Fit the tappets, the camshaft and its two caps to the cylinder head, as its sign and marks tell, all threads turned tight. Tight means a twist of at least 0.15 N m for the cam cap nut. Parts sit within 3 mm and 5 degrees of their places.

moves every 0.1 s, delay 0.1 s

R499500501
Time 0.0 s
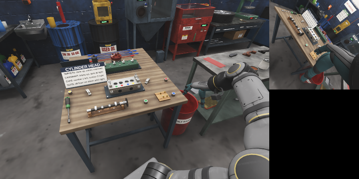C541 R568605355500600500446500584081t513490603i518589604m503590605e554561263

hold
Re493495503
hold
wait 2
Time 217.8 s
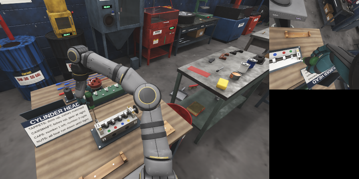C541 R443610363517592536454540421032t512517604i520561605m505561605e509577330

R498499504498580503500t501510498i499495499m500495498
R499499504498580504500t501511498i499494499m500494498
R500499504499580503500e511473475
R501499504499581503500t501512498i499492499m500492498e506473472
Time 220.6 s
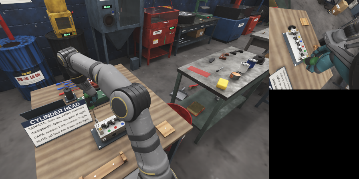C541 R444610363467592523577540451029t513519604i520560605m505560605e495562311

R501500501501484500500t500499500i500501500m500501500
R501500502501471500500t500499500
R501499503501454499500t500498500i500502500m500502500
R501499503501440499500t500498500i500502500m500503500
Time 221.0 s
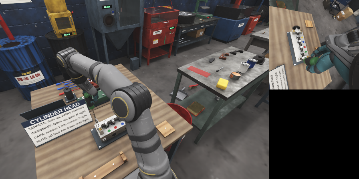C541 R444610363463592517585540466032t513517605i520561605m505561605e496562311

R501499504502430498500t500496500i500503500m500504500
R500500504502425498500
R499500504502423498500m500502500
R499500503502423497500
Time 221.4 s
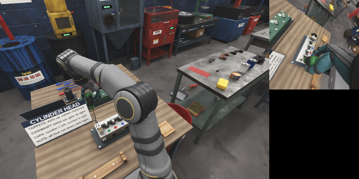C541 R444610363462592490587539531039t513514605i520564605m505565605e499559308

R499499503502423497500
R498499502502423497500m501500500
R497499502502423498500e517495498
R497500501502422498500i500501500
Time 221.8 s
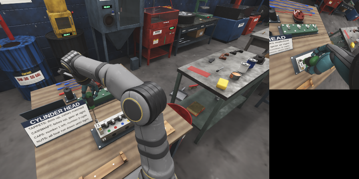C541 R444610363483593468537536585039t513513605i520564605m505566605e504556304

R497500501502422498500
R497500500502422498500t500501500
R498500499502423498500
R498500498502423498500e514511522
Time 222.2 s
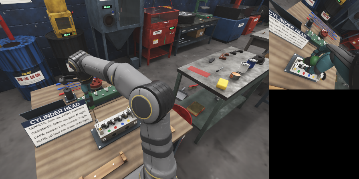C541 R449609362514594468462535586040t513513605i520565605m506566605e514554305

R498500498502423498500
R499499498502422498500
R500499498501422498500
R500499498501423498500
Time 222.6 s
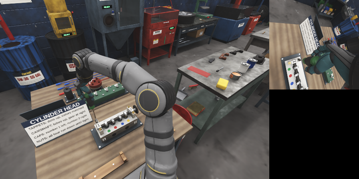C541 R443610363534593490412535533039t513514605i520565605m506566605e512559312

R501500498501423498500
R501500497501423498500e493525527
R502500497501422498500
R503500498501422498500
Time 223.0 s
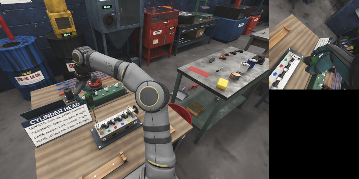C541 R443610363532593520417538459039t513514605i520565605m506566605e512566321

R503501499501423498500
R504500499501423498500
R504500499501423498500e486514509
R504500500501424498500e488512507
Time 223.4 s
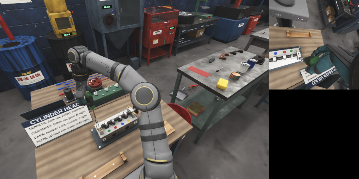C541 R444610363508592539474540412039t513514605i520565605m506566605e508573326

R503500500501433498500
R502500501501445498500
R502500501501464499500
R501500500500480499500
